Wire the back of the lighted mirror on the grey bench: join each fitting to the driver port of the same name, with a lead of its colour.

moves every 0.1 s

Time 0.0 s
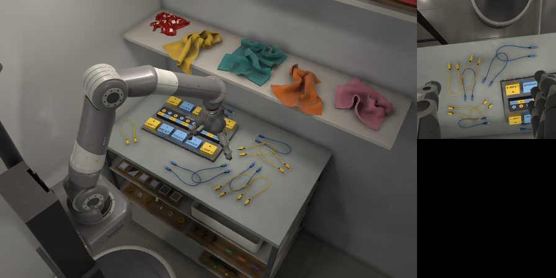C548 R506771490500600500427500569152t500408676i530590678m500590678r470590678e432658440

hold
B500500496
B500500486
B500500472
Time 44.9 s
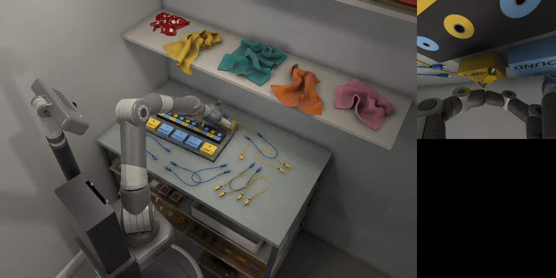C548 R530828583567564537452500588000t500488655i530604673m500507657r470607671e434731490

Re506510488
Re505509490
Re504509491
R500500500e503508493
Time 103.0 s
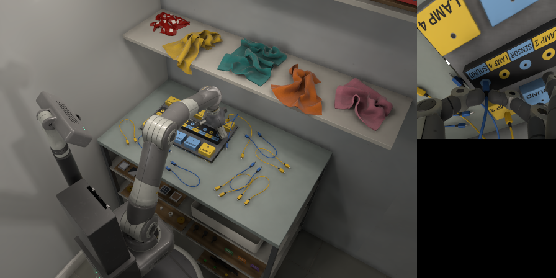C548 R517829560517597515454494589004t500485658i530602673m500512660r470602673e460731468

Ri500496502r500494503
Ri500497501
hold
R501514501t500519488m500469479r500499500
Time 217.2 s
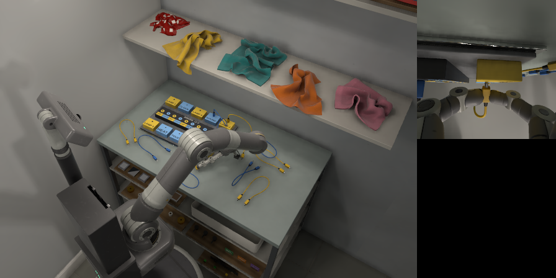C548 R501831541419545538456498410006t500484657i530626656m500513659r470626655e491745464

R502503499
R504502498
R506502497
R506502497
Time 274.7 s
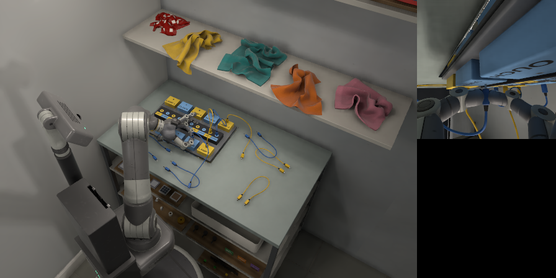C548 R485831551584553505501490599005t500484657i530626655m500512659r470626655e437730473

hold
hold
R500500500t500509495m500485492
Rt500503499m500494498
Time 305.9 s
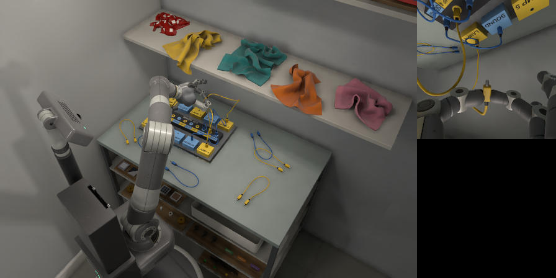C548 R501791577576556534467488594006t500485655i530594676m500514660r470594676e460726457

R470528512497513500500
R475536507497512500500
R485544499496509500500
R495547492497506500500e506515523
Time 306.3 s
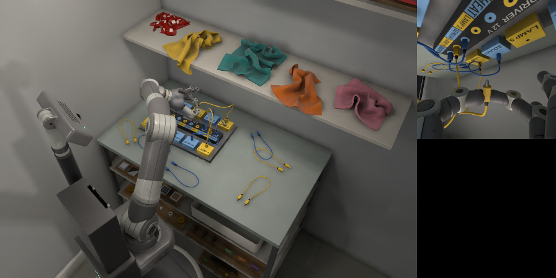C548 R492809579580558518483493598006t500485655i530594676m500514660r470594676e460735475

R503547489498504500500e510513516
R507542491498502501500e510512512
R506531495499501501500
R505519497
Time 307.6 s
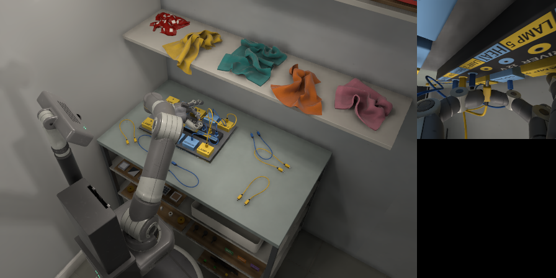C548 R495826576580559515486494599006t500485655i530608670m500514660r470607670e465740481

Ri500513491r500513491
Ri500512491r500512491
Ri500512490r500510493
Rr500506495
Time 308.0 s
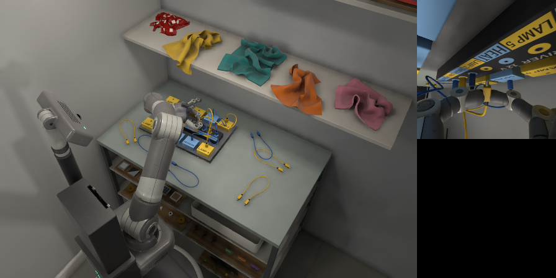C548 R495826576580559515486494599006t500485655i530623658m500514660r470622659e465740481

hold
hold
R500504499
R500508499
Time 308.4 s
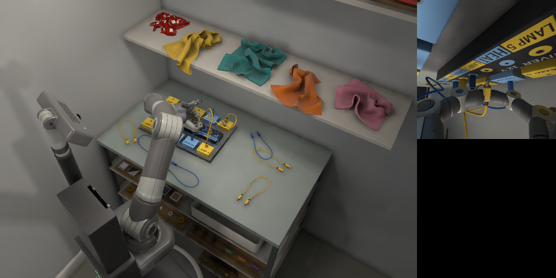C548 R495827575580559515486494599006t500485655i530626656m500514660r470618663e465741481

R500510499
R500508499
R500504500
R500501500
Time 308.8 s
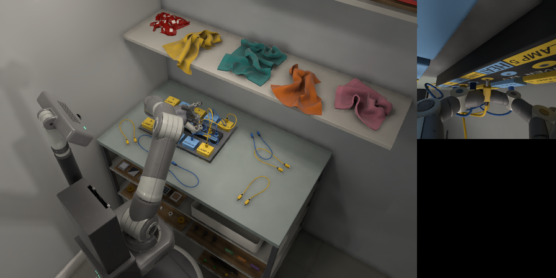C548 R495830575580559515486494599006t500485655i530626656m500514660r470618663e466742483

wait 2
R500501500r500502498
R500502500499500500500t500507497
R500502500i500499501r500502498
R500503500r500502498
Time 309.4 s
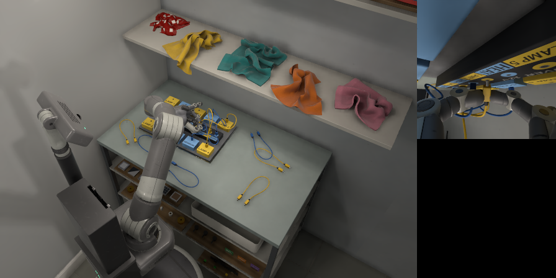C548 R495830575580559515486494599006t500484655i530626655m500514660r470615665e466742483

R498502500m500486492r500502498
R496501499r500502498
R494501499499500502500
R493501499499499505500
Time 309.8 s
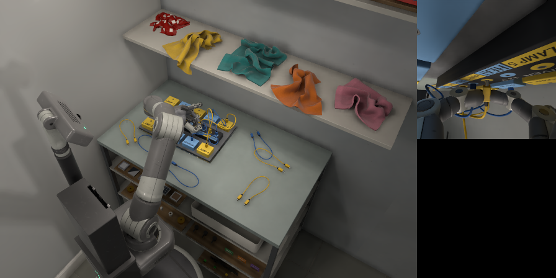C548 R493830575579560515486494599007t500484655i530626656m500514660r470611668e466742483

R494500499498499508500i500501499r500502498
R496499500497499511500m500492496
R498500500497499515500r500502498
R500500499498499516500t500505498r500502499e520501488
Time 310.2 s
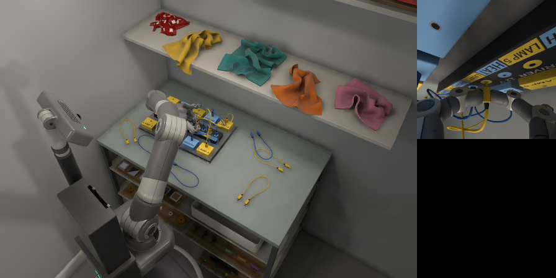C548 R491831575568572514486495599007t500484656i530626655m500514660r470608670e470741479

R501499500499500511500
R500500500r500502499
hold
hold
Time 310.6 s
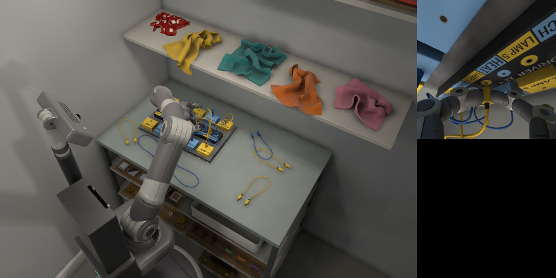C548 R491831575560579513486494599007t500484656i530626655m500515660r470609670e473741477

hold
hold
hold
R500500500500500501500t500501501i500498502m500496498r500516487
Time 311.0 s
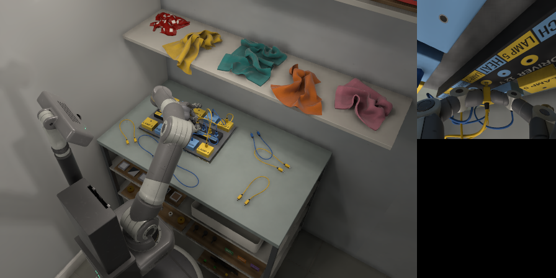C548 R491831575560579513486494599007t500484656i530626655m500515660r470609670e473741477

R499500500500500502500t500506498i500494506m500487493r500513490
Rt500512494i500493506m500478487r500506495
Rt500514492i500493506m500476484r500494504
R499502500t500514492i500492506r500492506
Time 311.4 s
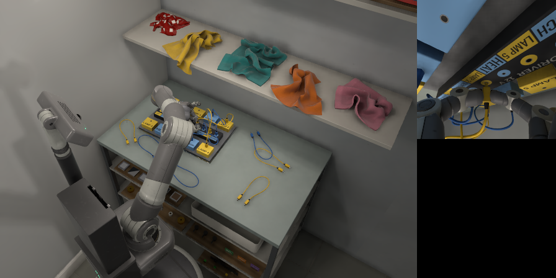C548 R491831575559580513486494599006t500484657i530620661m500513660r470617663e474741476

R499503500i500492506r500492506
R499504500i500492506m500477485r500492505
R500505500i500492506r500492505
R500506500r500492505
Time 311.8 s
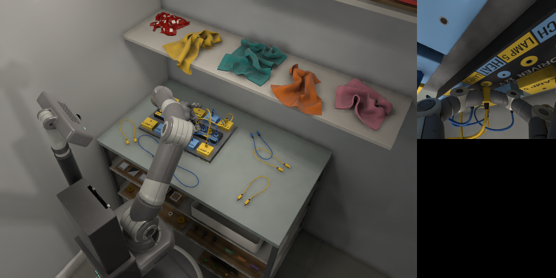C548 R491831575559580514486493599006t500484657i530616664m500513660r470607670e474741476

R500507500r500492505
hold
hold
R500508500498500501500
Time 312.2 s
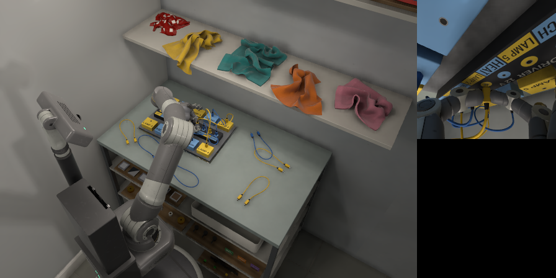C548 R491832575559580515486492599006t500484657i530616664m500513660r470600674e474741476

R500509500
R500508500497500501500
hold
hold
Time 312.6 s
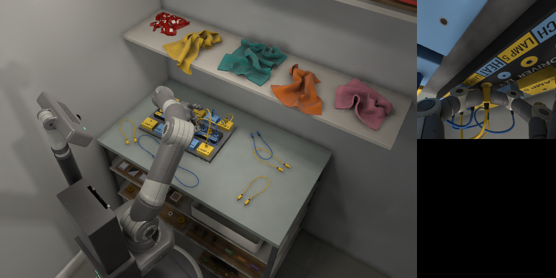C548 R491832575557581515487492599006t500484657i530616664m500513660r470599675e475741476

R500504500t500511494i500494504m500482489
R500501500t500504498i500498501m500493497
R501500500t500499500i500501500m500501500
R501500500498500500500t500498500m500502500
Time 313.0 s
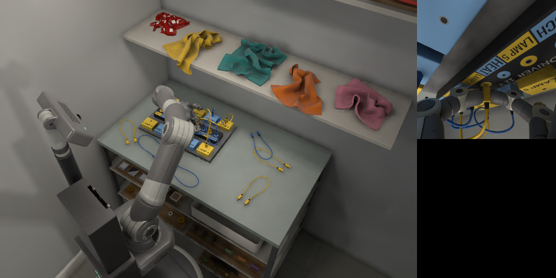C548 R491832575557581514486492599008t500484657i530617663m500515661r470599675e475741476

R500497500498499506500t500497500i500499501
R501493501497499512500i500499501
R502490501497499515500m500500499
R501490501498499514500
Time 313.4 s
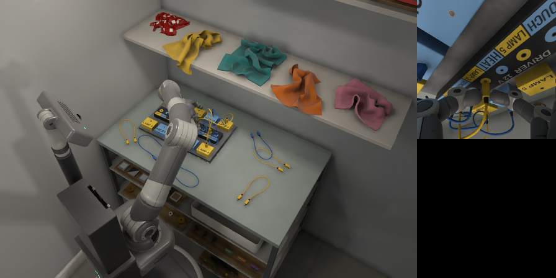C548 R491829575544589512486493599012t500481657i530617664m500516660r470599675e479742473

R501493501499499509500
Ri500502498m500501500r500508495
Ri500505496r500514491
Rt500500501i500506495m500501500r500515490
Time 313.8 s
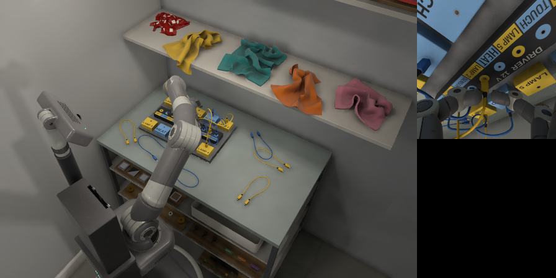C548 R491828576536592512486493599012t500481657i530619662m500517660r470606671e481743472

Rt500504501i500506495m500496500r500519486
Ri500503497m500495500
Rt500505500
R501500499t500499500m500495500
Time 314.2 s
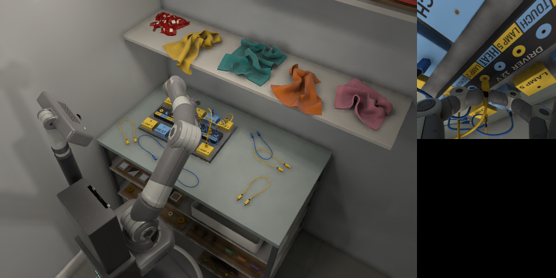C548 R491828575536592512486493599006t500484658i530622659m500513660r470624658e481743472

Rt500499500m500499500
Rt500507496i500501499m500489494r500498501
R500500500t500515492i500498501m500479486r500495504
Rt500517489i500494505m500475482r500493506
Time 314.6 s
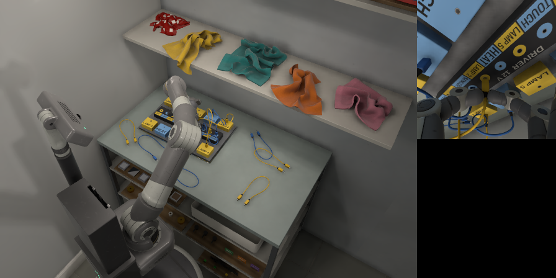C548 R491828575536592512486493599005t500484658i530619662m500512660r470622659e481742472

Rt500518489i500493505m500474482r500492506
Ri500494504m500473481r500492506
R499500500t500519487i500495503m500471479r500492506
R499503500t500520486i500493505m500470477r500492505
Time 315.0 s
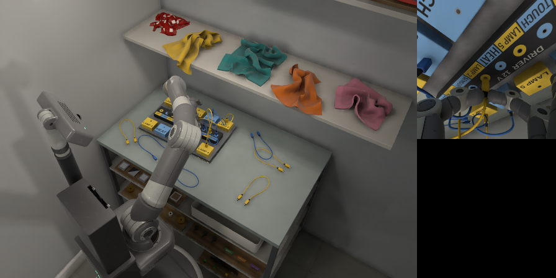C548 R491827575536592512486493599005t500484658i530610668m500512661r470613666e481742472

R500506501i500492505r500492505
R500509501i500494504r500492505
R501511501t500520487i500499501r500492505
R501513500i500499500m500469477r500493504
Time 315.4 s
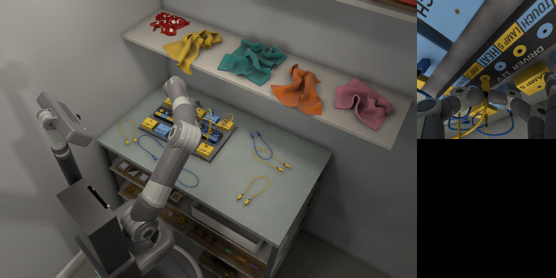C548 R491828575537592512486493599005t500484658i530604673m500512661r470603673e481742472

R501516500i500501499e507507504
R502518500
R503516501i500498501r500498501
hold
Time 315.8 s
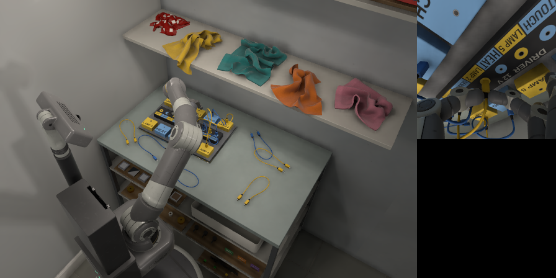C548 R491829575537592513486492599005t500484658i530604672m500512660r470599675e482743472

hold
R501507500i500497501r500499500
R500501500
R500500500i500497501r500499500
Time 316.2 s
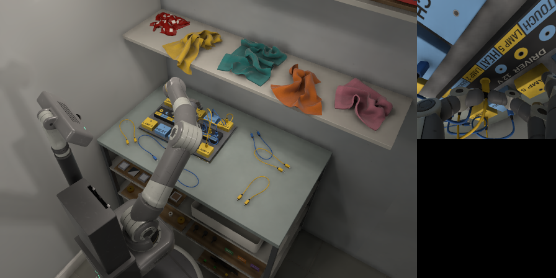C548 R491829575536592512486493599005t500484658i530600674m500512660r470597676e482743472

R501500500i500496502r500498501
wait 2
R501500500t500519488i500501499m500472480r500502499
R500499500t500509494i500513493m500485490r500514492
R497498499500501498500t500498498i500523486m500502497r500522487
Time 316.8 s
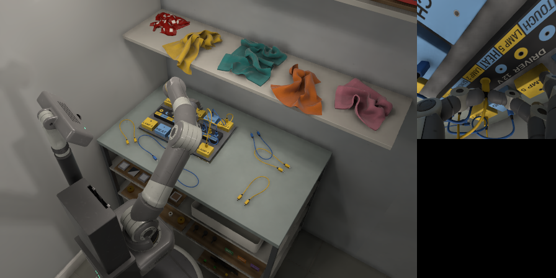C548 R491829575536592512486493599005t500484659i530599674m500512661r470599675e482743472

R492495499501501496500t500494499i500521486m500508499r500518489
R484491498501499494500t500493500i500515489m500510500r500516489
R478487496501497493500i500509492m500508502r500511491
R473485493501491496500t500497500m500503501
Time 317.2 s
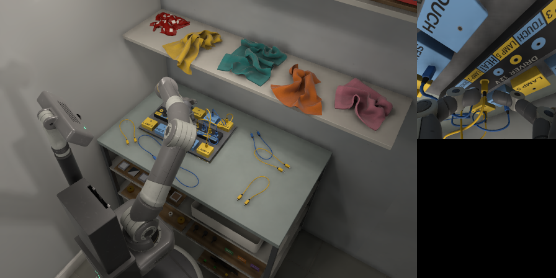C548 R485825574544589513484493598019t500478658i530622659m500520660r470621660e476739472

R468484491500484500500t500499500e494487482
R465487489498477504500m500499500e502489478
R462491489495471507500e508492477
R462494487494468508500i500501500e513497479
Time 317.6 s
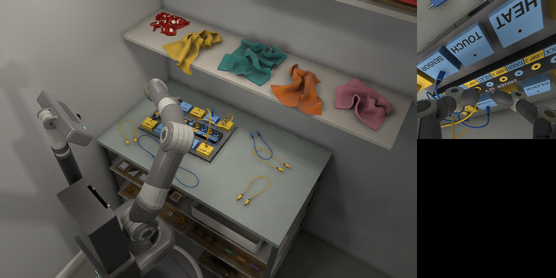C548 R469820571533591524452494588020t500477658i530624657m500520660r470624657e475734462

R464497486493467508500e517502484
R468500483492467507500e520506488
R471502479491467506500e522509491
R476503475491468505500e522511493
